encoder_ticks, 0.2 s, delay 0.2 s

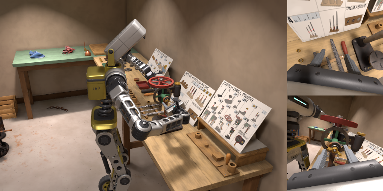R joints 39 62 -51 100 -21 71 -120, 368 -144 278, -21 98 0, 88 19 44, 54. L joints 68 73 -84 139 -132 64 55, 391 211 174, 51 -17 -84, -31 -95 0, 62. Torso joints 463. Base. Camera 14 -1520 1005, 13 89 -44, 99 -14 1
2492,2755,1470,3187,1805,2860,677,54,2825,2877,1093,3624,549,2778,2676,62,463,0,0,2048

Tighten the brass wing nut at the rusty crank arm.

2417,2724,1578,3191,1752,2878,217,54,2825,2877,1093,3625,550,2778,2676,62,463,0,0,2048
